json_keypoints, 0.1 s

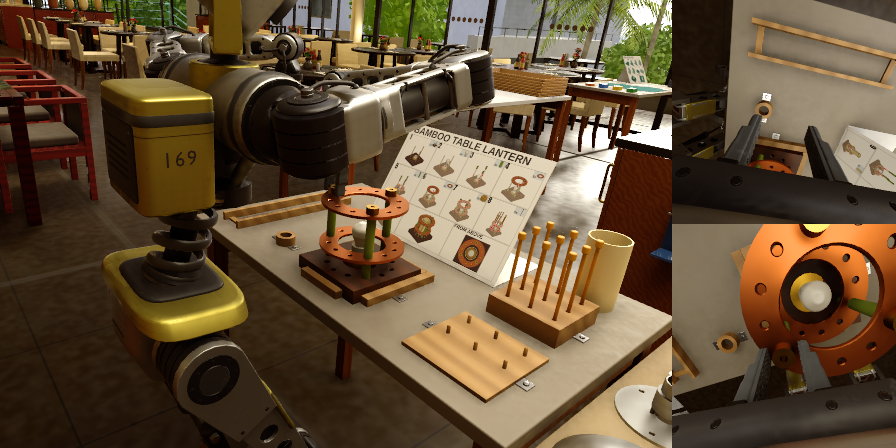R 326 74 948, 0 0 -100, -9 -100 0, 33. L 346 300 1002, 1 0 -100, 100 1 1, 51. Base. Camera -325 -745 1297, 58 72 -38, 79 -61 7
{"right": {"points": [326.0, 73.5, 1067.8, 328.7, 100.5, 947.9, 323.7, 47.4, 947.7]}, "left": {"points": [345.0, 300.1, 1121.7, 381.5, 300.3, 1002.0, 310.0, 299.5, 1001.5]}, "base": [0.0, 0.0, 0.000]}

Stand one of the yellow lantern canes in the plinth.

{"right": {"points": [326.3, 73.5, 1067.8, 315.5, 98.4, 947.9, 336.9, 49.5, 947.7]}, "left": {"points": [345.1, 300.4, 1121.6, 381.6, 300.6, 1001.8, 310.2, 299.8, 1001.3]}, "base": [0.1, 0.0, 0.000]}
